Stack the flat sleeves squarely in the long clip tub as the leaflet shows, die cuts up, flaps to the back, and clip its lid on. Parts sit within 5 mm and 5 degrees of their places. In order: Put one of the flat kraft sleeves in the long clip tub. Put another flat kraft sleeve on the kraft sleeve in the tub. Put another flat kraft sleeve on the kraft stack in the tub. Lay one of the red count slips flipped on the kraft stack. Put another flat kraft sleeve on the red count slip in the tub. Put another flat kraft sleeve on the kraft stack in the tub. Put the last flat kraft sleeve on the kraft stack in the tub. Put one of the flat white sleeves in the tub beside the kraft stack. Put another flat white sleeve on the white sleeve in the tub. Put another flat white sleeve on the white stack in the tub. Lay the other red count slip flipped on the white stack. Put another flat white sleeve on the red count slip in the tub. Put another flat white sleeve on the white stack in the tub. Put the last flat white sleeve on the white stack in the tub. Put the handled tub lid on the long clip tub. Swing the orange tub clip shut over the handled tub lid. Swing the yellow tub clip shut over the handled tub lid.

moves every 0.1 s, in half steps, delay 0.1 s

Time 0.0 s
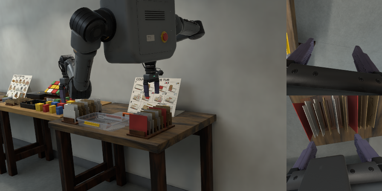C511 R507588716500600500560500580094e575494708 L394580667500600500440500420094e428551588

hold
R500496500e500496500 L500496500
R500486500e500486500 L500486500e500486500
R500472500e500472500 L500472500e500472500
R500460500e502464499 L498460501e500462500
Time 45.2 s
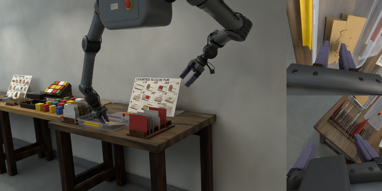C511 R553564678434574513484468593094e606496598 L427638745528589535556455570026e424504703

L495466491492498507496
L506450493492498507500
L537448495488500509500
L576448498486500509506
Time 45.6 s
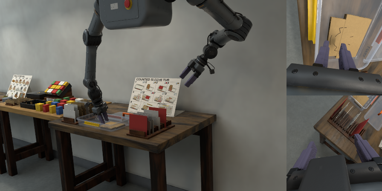C511 R552564678434574513484468593094e606496598 L427633743519595526559468574026e423493712

L602452494486500509500
L619452494486500509500
L626452494486500509500
L626452496486500509500e543480529
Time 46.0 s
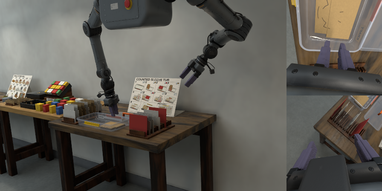C511 R553564678434574513484468593094e606496598 L447622742512598516560479577022e424480719

L628454495484500510500
L628456495484498510500
L628460493486498509500
L626474494487500511500
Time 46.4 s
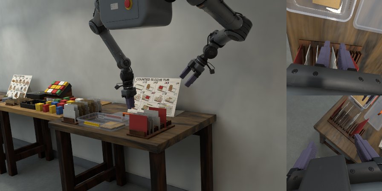C511 R553564678434574513484468593094e606496598 L475611740505600506561492579022e434477725

L624488495487500511500
L622494496486498509500e622524506
L611498495488498509500
L584498497492500507500
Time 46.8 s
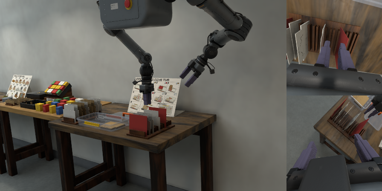C511 R553564678434574513484468593094e606496598 L502608739498600496561505579022e457481728

L551500494496500506500
L523500498499500503500
hold
hold
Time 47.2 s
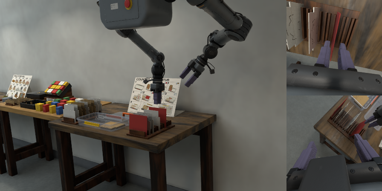C511 R553564678434574513484468593094e606496598 L515607738494599492560510579022e471484726

hold
L499522498
L497542497
L495546493498500501500
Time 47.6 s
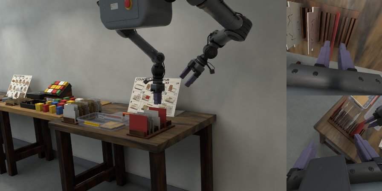C511 R553564678434574513484468593094e606496598 L515609738494599492560510579022e472485725

L497536497
L498520501
L500506500
hold
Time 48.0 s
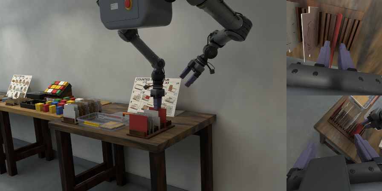C511 R553564678434574513484468593094e606496598 L514617737494599491560511579022e476491722

L500500500500500500478
hold
hold
hold
hold
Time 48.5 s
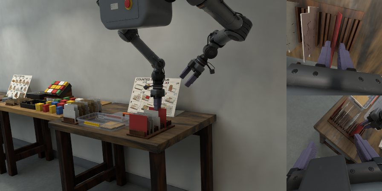C511 R553564678434574513484468593094e606496598 L514617737494599491560511579013e476491722

hold
hold
hold
L501478502
L500452506
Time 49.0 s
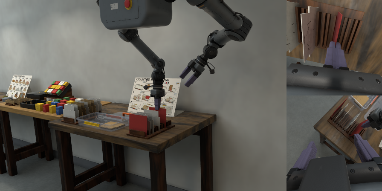C511 R553564678434574513484468593094e606496598 L514617737494599491560511579001e475491722

L488430519
L471424532
L436448547503500497500e430450524
L402480553508500493500
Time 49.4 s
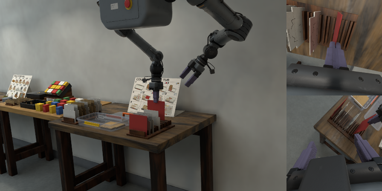C511 R553564678434574513484468593094e606496598 L511603741494599492560510579001e467482728

L368498542516500486500
L351502529528502477500
L340506516535502472500
L340510510538500469500
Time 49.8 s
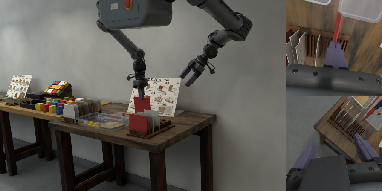C511 R553564678434574513484468593094e606496598 L485601751505600505561494579001e439473728

L348512509540500468500
L354516509538500471500
L369522503538500471500
L385528495538502471500e501564480
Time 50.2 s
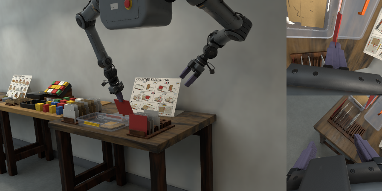C511 R553564678434574513484468593094e606496598 L451604753526591532556459572001e414468717

L417528484532502476500e513580478
L457522482521502482500e507572472
L482516485513500489500
L495508491
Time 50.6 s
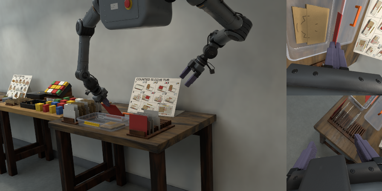C511 R553564678434574513484468593094e606496598 L433609751541576550547435560001e414482712

hold
hold
L500504500
L500522500
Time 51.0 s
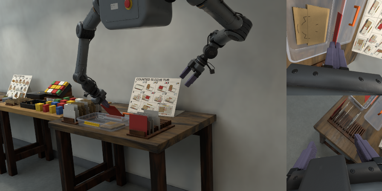C511 R553564678434574513484468593094e606496598 L432610750542574552546433559001e414485711

L500540500501500502500
L501548497
L499546498
L497536499
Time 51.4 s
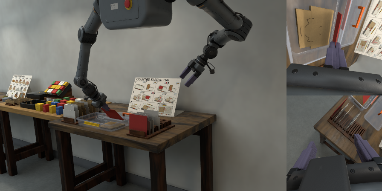C511 R553564678434574513484468593094e606496598 L432617750542574552546433558001e417492708

L498522501501500502525
L499508503
L500502500500500500500
hold
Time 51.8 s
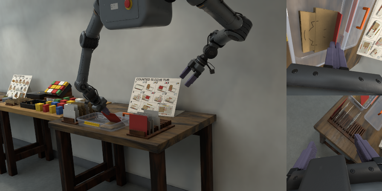C511 R553564678434574513484468593094e606496598 L432622750541574552547433558001e419499705

hold
hold
hold
hold
L489520487
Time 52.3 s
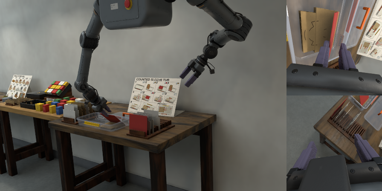C511 R553564678434574513484468593094e606496598 L432622750541575552547433558026e419499705

L480540473498500501500
L480548469493500505500
L484544480489500510500
L491542493479500518500
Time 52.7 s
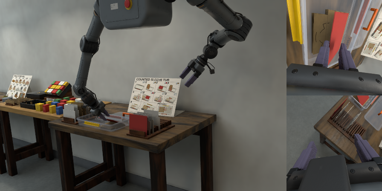C511 R553564678434574513484469593094e606496598 L428630746540576550548435560026e421506699

L496540495470500524500
L499534498468500524500
L497524497470500524500
L493496494480500516500
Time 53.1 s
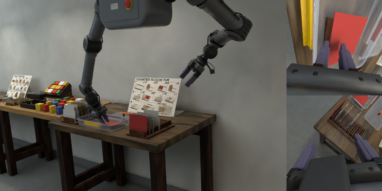C511 R553564678434574513484468593094e606496598 L427638745528590535556456570026e425504703

L488462492490500508496
L472424489489500510500
L464394490482498515500e439366544
L441384485476498517506e428362520
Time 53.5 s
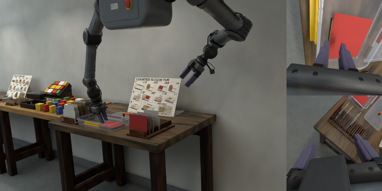C511 R553564678434574513484468593094e606496598 L424631742518595524560470574026e422490713

L412390470473500519500
L393416463473500519500
L387448465475500518500
L409478472480500514500
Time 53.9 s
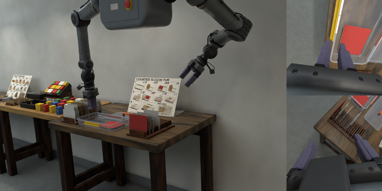C511 R552564678434574513484468593094e607496598 L406608737504600507562492578022e408465714

L438492482484500510500
L469498490492500507500
hold
hold
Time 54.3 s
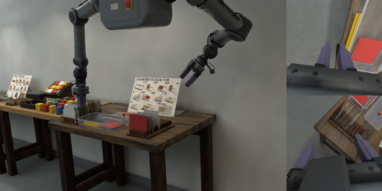C511 R553564678434574513484468593094e607496598 L392605733496600495562506578022e406463713

hold
hold
B502503500
B506510500
B511520501
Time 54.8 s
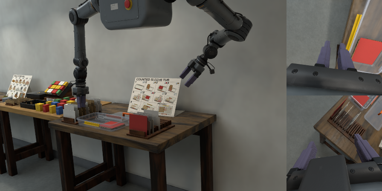C511 R553564678434574513484469593094e606496598 L392605733495600495562507578022e406463713

L498498505 B516529501
B521537501
B525543501
B528549501
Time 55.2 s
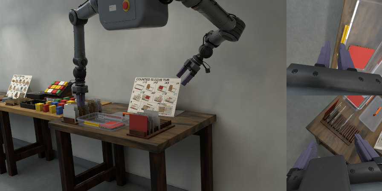C511 R548564694434574513483468593094e603496612 L387605749495600495561507579022e403463726

B530553501
B531556501
B532557501
B532557501
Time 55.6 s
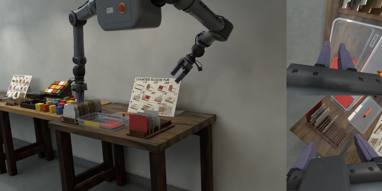C511 R541564721434574513483468593094e596496638 L380605775495600495561507579022e396463752

B531555501
B530552501
B527548501
B523542501
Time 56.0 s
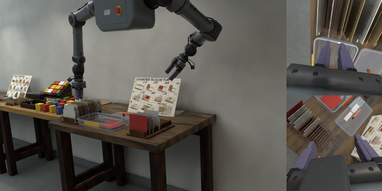C511 R534564748434574513483468593094e589496665 L372605802495600495561507579022e388463779

B519534501
B515525501
B510517500
B505507500
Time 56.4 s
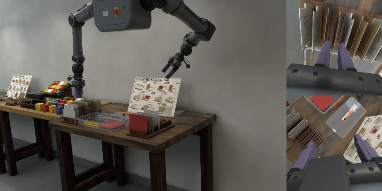C511 R530564764434574513482468593094e585496683 L368605817495600495561506579022e383463796

hold
hold
hold
hold
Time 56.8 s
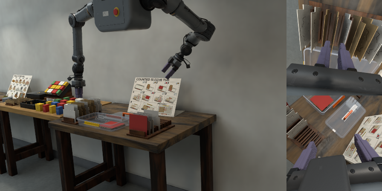C511 R530564765434574512482468593094e584496685 L368605818495600495561507579022e383463798

hold
L499532496
L496560495499500498500
L500560494
